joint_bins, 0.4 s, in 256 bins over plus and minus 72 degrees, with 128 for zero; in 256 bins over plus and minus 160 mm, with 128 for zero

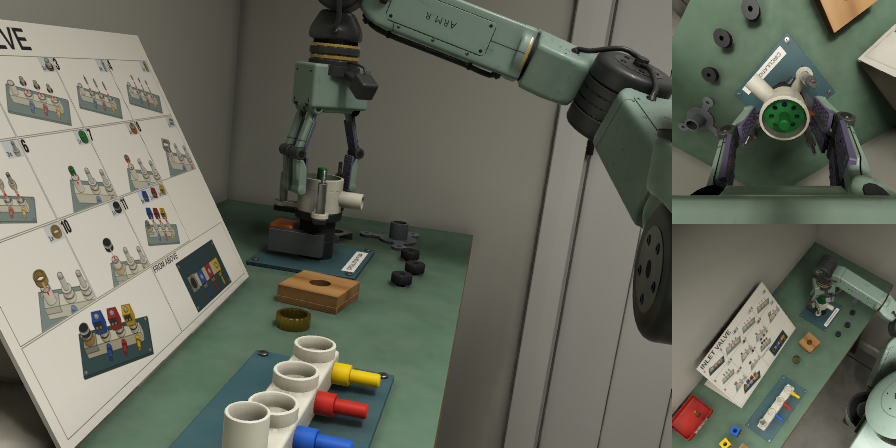R joints 87 108 -75 89 -72 105 -129, 621 -335 108, 0 0 -100, 70 71 0, 70. Torso joints 562. Base. Camera 410 593 261, 19 -96 -21, -97 -22 10

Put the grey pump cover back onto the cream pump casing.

128 134 133 113 130 137 119 86 128 128 128 128
